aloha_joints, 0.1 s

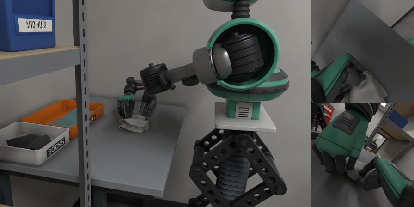R joints 44 37 -40 56 113 -89 -94, 475 -201 28, -14 41 -90, -6 91 42, 5, tips 18 32 125, 22 51 126, 9 53 128, -12 47 122, -28 49 109. L joints 71 -15 -93 63 62 -70 -10, 380 -210 31, 13 42 -90, -6 91 41, 3, tips 12 -36 124, 17 -55 124, 3 -54 126, -13 -50 123, -28 -51 110. Torso joints 307. Base. Camera 106 942 470, 20 -94 -29, -97 -22 5
[1.234, -0.259, -1.615, 1.108, 1.090, -1.220, -0.166, 0.03, 0.012, -0.036, 0.124, 0.017, -0.055, 0.124, 0.003, -0.054, 0.126, -0.013, -0.050, 0.123, -0.028, -0.051, 0.110, 0.761, 0.642, -0.699, 0.977, 1.970, -1.551, -1.648, 0.05, 0.018, 0.032, 0.125, 0.022, 0.051, 0.126, 0.009, 0.053, 0.128, -0.012, 0.047, 0.122, -0.028, 0.049, 0.109, 0.307, 0.000, 0.000, 0.000]

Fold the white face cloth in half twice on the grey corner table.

[1.251, -0.185, -1.582, 1.225, 1.088, -1.215, -0.135, 0.00, 0.020, -0.074, 0.104, 0.020, -0.038, 0.116, 0.005, -0.043, 0.120, -0.013, -0.049, 0.122, -0.028, -0.052, 0.110, 0.762, 0.684, -0.706, 1.096, 1.936, -1.520, -1.551, 0.00, 0.021, 0.072, 0.105, 0.018, 0.026, 0.113, 0.005, 0.038, 0.120, -0.012, 0.047, 0.122, -0.028, 0.050, 0.109, 0.307, 0.000, 0.000, 0.000]
